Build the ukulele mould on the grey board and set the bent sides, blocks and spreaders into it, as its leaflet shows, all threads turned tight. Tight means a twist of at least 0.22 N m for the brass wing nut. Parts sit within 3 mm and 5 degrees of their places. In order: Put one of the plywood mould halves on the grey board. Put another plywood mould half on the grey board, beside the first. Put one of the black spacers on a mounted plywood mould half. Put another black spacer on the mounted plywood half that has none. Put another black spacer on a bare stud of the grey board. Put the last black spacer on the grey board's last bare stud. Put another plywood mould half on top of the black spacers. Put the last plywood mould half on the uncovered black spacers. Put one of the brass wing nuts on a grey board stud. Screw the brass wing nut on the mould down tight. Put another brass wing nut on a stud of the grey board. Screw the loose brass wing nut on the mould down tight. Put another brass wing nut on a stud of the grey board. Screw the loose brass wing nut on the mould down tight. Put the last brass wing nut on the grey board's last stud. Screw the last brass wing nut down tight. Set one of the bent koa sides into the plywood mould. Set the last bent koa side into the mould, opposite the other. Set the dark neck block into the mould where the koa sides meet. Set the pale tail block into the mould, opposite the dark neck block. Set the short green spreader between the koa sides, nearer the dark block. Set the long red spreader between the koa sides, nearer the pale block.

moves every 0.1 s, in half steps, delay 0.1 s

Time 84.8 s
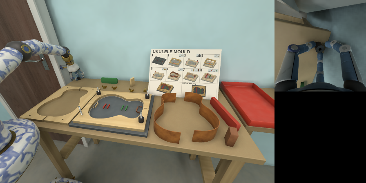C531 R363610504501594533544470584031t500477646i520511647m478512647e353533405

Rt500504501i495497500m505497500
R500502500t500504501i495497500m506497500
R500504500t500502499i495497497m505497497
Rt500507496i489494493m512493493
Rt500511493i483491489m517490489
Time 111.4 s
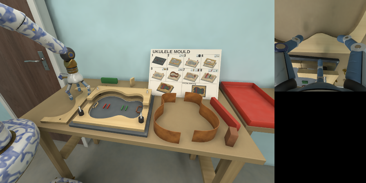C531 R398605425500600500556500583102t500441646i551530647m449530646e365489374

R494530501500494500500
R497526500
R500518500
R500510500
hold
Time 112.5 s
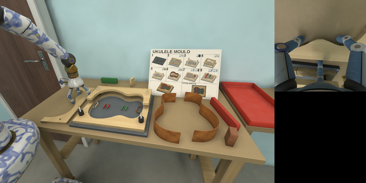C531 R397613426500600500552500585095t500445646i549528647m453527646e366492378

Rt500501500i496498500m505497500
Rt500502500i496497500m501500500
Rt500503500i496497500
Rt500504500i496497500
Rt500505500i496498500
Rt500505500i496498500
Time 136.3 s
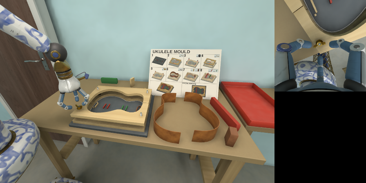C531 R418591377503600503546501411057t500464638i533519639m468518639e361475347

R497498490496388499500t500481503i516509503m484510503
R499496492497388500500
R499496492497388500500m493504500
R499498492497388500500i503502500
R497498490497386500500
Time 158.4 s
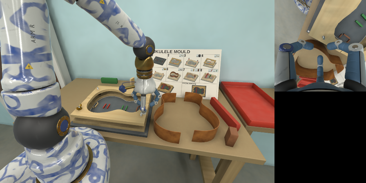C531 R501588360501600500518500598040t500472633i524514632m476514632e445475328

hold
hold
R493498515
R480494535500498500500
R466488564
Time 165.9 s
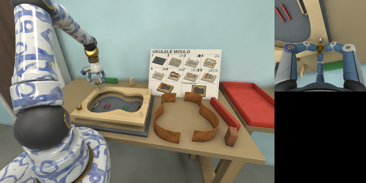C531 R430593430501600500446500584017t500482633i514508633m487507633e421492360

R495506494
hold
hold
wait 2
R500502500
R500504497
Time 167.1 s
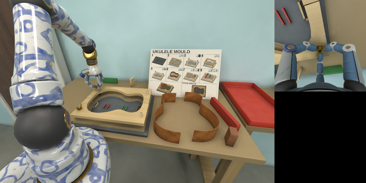C531 R428596428500600498443501582017t500482633i514508633m487507633e421492359

R500508500
R500508500
R500508497
R498508499i491494493m510497494
R500508500
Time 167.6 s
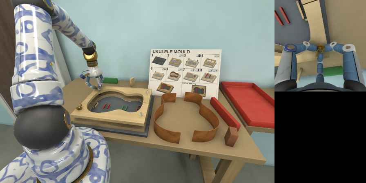C531 R428598428500600498443501582017t500482632i514509633m487507633e421492360

R501506498
hold
hold
R500504500500544500500
R500504500500590500500e470508502
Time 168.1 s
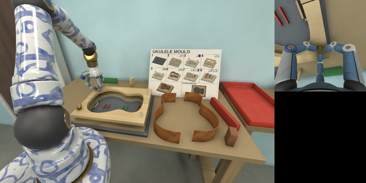C531 R428598428500600499445501584017t500482632i515508633m487508633e421493360

R500504500498612499500
R500504500498616499500
R499504502500616500500
R499504502500616500500
R499502502501616498500
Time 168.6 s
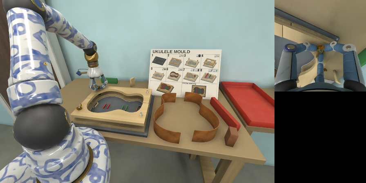C531 R429598428498600499550502587017t500482632i515508632m487508632e413495360

R498502503501616498500e461516498
R499502504500616500500
R499502504500616500500
R499502504501616498500
R499502504501616498500i490496494m508494494
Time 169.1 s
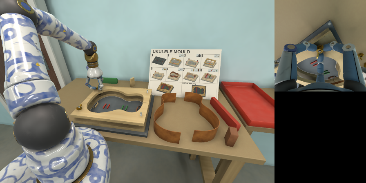C531 R429599427498600501599502512017t500482632i515507632m487509632e406498360

R501502506501616498500e459526501
R501502506500616500500
R502502504501614498500
R502502504503608500500
R502502504501570498500
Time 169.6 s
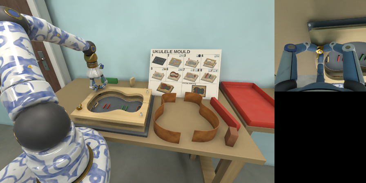C531 R428599427500600502555502416017t500482632i514507632m486509632e395504359

R502502504500528500500
hold
hold
R502500501i491497494m509492494
R502500501500500500500
hold
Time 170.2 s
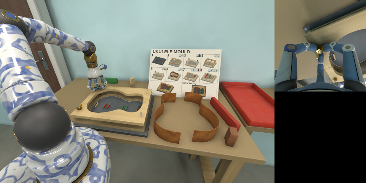C531 R428599427500600502544502410017t500482632i514507632m486509632e394505359

hold
R500500500
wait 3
R503500502t500505497i493498496m506494496
R504500505501500498500t500501499i498500499m502498499
R504494505t500499500i501500500m499500500
R502486504t500498500i502501500m499501500
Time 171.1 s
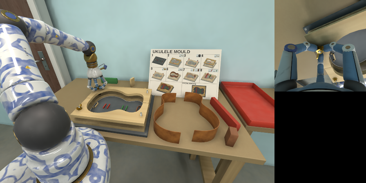C531 R429599427500600502544502410018t500482632i513508632m485509633e394505359

R502474501500486500500t500497500i503501500m499501499
R501466498500466500500t500496500i503502500m498501499
R504472495498436499500t500494500i507504500m494503499
R505482494498412499500t500489502i511506500m490505500
R506490492498396499500t500487504i514508505m486507505
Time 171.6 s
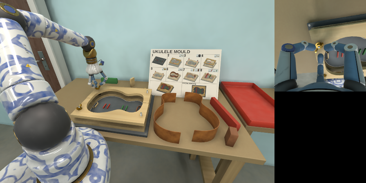C531 R429592427500600502571501429028t500476632i518510632m482512632e397501357

R506494492498390499500t500485510i513508510m487507510e532474492
R505496491498388499500t500484512i513508512m487507512e532476492
R505496491498386499500t500483510i516510510m484509510e535478491
R506496492498386499500t500481505i517510506m482510506e536478492
R506496492500386500500t500486501i515509502m485508502e536480492
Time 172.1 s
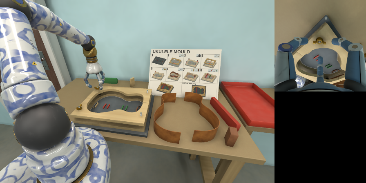C531 R431591425500600501598500522078t500452646i540523646m460523646e406494355

R506498492500386500500
R506498492498386499500t500496499
R506496492498386499500t500498500i502501500m498501500
R505496491498388499500m499501500
R506496492500388500500
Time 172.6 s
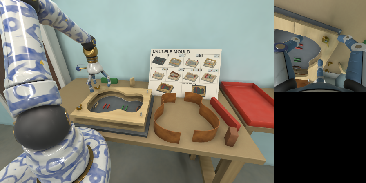C531 R432590423500600501531499595104t500440646i552530647m448530647e416489353

R506496492500388500500
R506496492498386499500e524490495
R505496491498386499500e521492496
R505498491497386500500e524494495
R506498492499388502500
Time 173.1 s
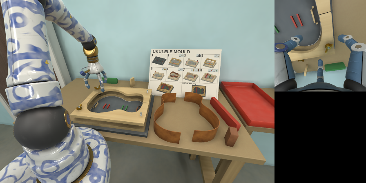C531 R433589421500600501435500576105t500440647i553531647m448530647e423486351

R506496492500392500500
R505498494500400500500
R502498494500422500500
R502498497500448500500
R502498497500474500500
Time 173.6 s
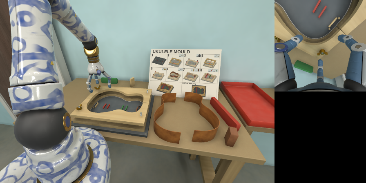C531 R435589419500600501400500498105t500440647i553531647m448530647e430484349

R501500498
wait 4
R498500499
hold
hold
hold
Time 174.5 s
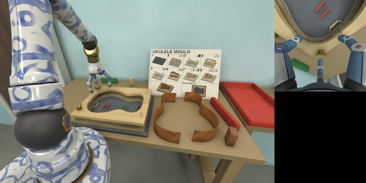C531 R435589419500600501400500494105t500440647i553531647m448530647e430484349

R498510499
R496520499
R496522499
R500516500
R512508501
R522504504
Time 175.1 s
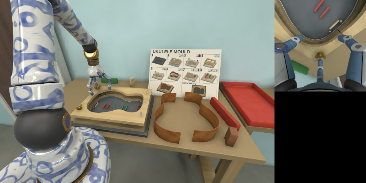C531 R434593419500600500400500494105t500440647i553531647m448530647e430485351

R527500501
R529500492
R523500483
R517500478
R511500473498500499500
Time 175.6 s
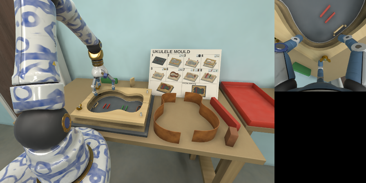C531 R440593418500600501400500494107t500440647i553531647m445533646e433485351

R503498470m505496501
R493500470m506496501
R485500473m508496501
R478500483m508498501
R472498491m507500500
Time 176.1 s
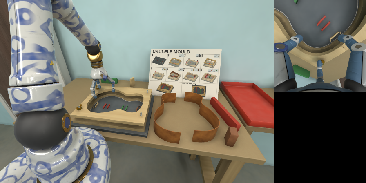C531 R440594410500600500400500495105t500440647i553531647m446527647e432482346

R470500500m505502500
R471500505
R475500516m501505500
R480500523m499506500
R489502527m497506500e487512520
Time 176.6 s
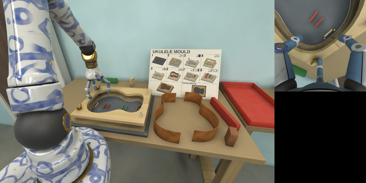C531 R433593411500600500400500495100t500440647i553531647m453526647e431482346

R500502530m495506500
R508500529m493504500
R516500525m492503499
R524500518m492502499
R529500512m493501499
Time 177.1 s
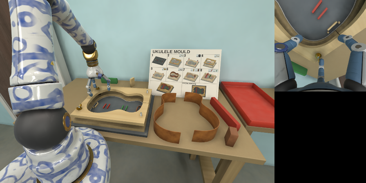C531 R433593418500600500400500494104t500440647i553531647m452533647e429485351

R532500502m493500499
R529500492
R523500483m498496500
R520500477m500494501
R511500473m503492501
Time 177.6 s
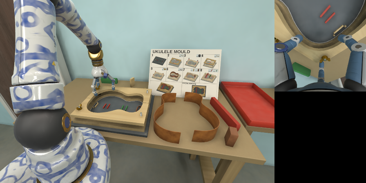C531 R440594417500600500400500494111t500440647i553531647m442538645e432484350

R503498470m505490502
R493500470m507490502
R485500473m510491502
R477500480m511494501
R473500486m509495501
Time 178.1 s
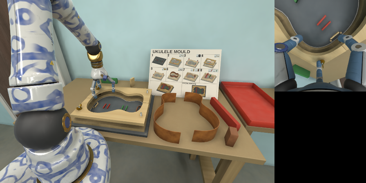C531 R440594411500600501400500495108t500440647i553531647m442527646e432482346

R470500497m508501501
R470500507m505504500
R475500516m503506500
R482500524m499506500
R491502528m497508500
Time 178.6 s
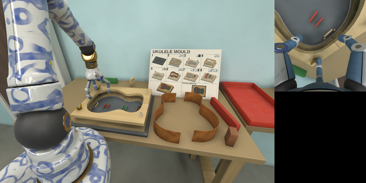C531 R433594412500600500400500495099t500440647i553531647m454523647e430483347

R498502529m495508500
R508502529m493508499
R516500525m490506499
R524500518m490504499
R527500511m491503499
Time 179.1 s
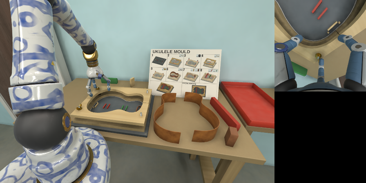C531 R433594418500600500400500494103t500439647i553531647m453533647e430485351

R529500502
R529500495m496499500
Rm498496500
Rm501494501
R503500500m502493501
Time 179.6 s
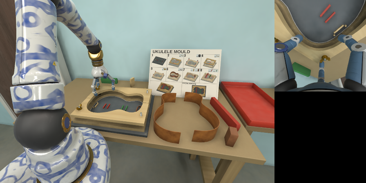C531 R440594418500600500400500494110t500440647i553531647m444539646e432485352

Rm503491501
Rm504490501
Rm504489501
Rm505491501
R504498495
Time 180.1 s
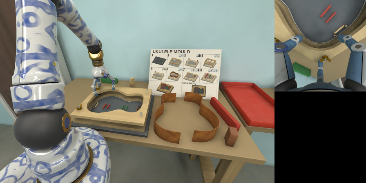C531 R440594418500600500400500494107t500440647i553531647m444531646e432485352

R508500486m506497500
R510500477m506497500
R506500472
R498498470
R491500473m500504500
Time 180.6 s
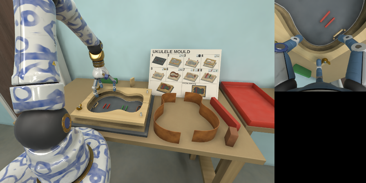C531 R442594414500600500400500494102t500440647i553531647m449524646e433483348

R484500478m499505500
R477500485m498505500
R472498494
R472500501
R473500509
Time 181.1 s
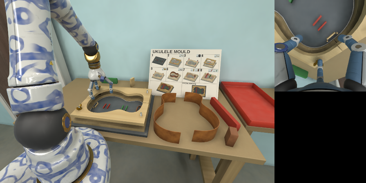C531 R437594410500600500400500494104t500440647i553531647m448529646e432482345

R477500517
R485500523
R492500527m497503500e488512519
R500500530
R508500529m495503500
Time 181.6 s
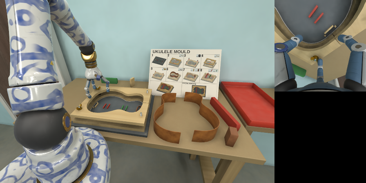C531 R432594414500600500400500494103t500440647i553531647m451529647e430483348

R520502523m494502500
R525500517m494501499
R528500509m493499499
R530500500
R530500490m496496500
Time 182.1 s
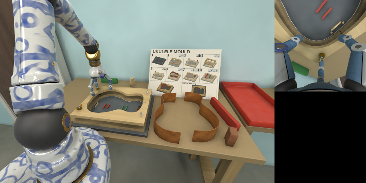C531 R436594419500600500400500494107t500440647i553531647m447535646e431486352

R525500481m499494500
R515500477
R509500472m504493501
R500500470m506494501
R492500471m508495501
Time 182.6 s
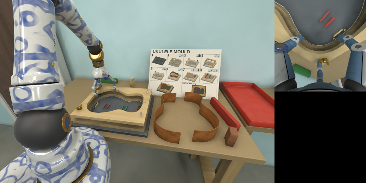C531 R441594415500600500400500494110t500440647i553531647m440532645e433484349

R483500477m510496501
R475500483m509497501
R472498491m508498501
R470498500
R473500509m503502501
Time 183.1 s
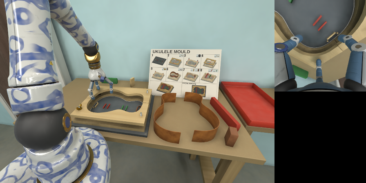C531 R437594410500600500400500495102t500440647i553531647m449523647e431482345

R475502519m501505500
R482502524m499507500
R491502528m497509500
R500502530m495510500
R510500530m492509499
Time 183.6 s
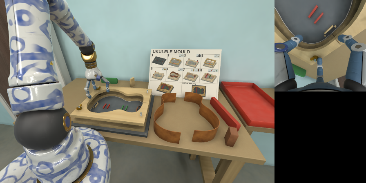C531 R432594414500600500400500494099t500440647i553531647m455526647e430484349

R517500523m491506499
R525500517m491504499
R528500509
R530500500m493498499
R527500491m495495500
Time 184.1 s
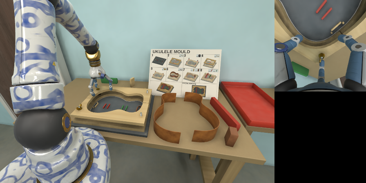C531 R436594419500600500400500494107t500440647i553531647m448538646e431486352

R523500483m497493500
R519496482m501494501
R511486486m503492501
R500478497m506491501
R479476511m508491501
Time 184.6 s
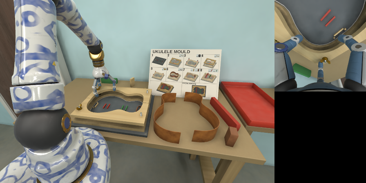C531 R441593416500600500400500494111t500440647i553531647m440536645e433484350

R459480524m508493501
R451486531m503499500
R456492527m501502500
R475498516m500503500
hold
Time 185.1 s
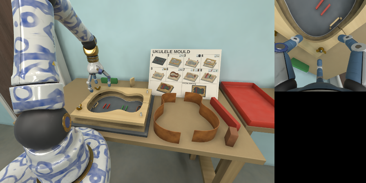C531 R432589422500600500400500494104t500440647i553531647m448528646e430486352

R500500500
hold
R499500502500496500500t500504500i497498500m504498500e493500500
R499500504500484500500t500510500i492495500m509495500
R497502508500468500500t500512500i490494500m511494500
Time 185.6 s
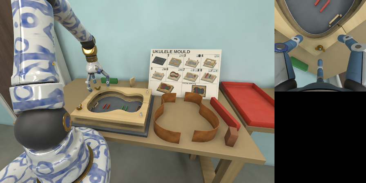C531 R431589422500600500400500492101t500441647i551530647m449529646e429486352

R493504512500446500500i490494500m511494500
R489506517502428501500t500505500i490494497m511494495
R488510519500420500500t500503500i490494493m511494491
R491512515500426500500t500506497i490494490m511494487
R491518511500444500500t500510492i489494488m510494490
